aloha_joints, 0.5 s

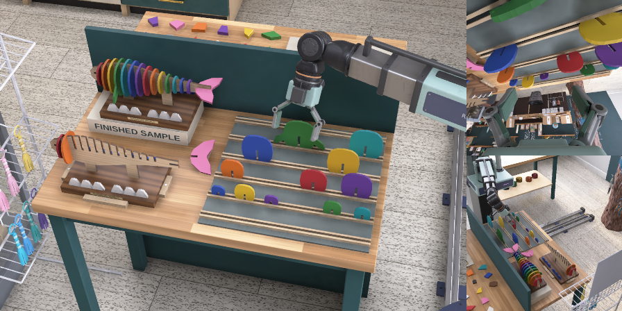R joints 17 93 64 63 28 -94 -91, 637 -70 149, 12 45 -88, -97 25 0, 95. Torso joints 654. Base. Camera 412 1236 1384, 20 -68 -70, -97 -25 -4
[0.300, 1.626, 0.064, 0.063, 0.488, -1.641, -1.588, 0.99, 0.654, 0.000, 0.000, 0.000]

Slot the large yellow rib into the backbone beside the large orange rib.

[0.401, 1.604, 0.023, 0.022, 0.436, -1.775, -1.916, 0.99, 0.654, 0.000, 0.000, 0.000]
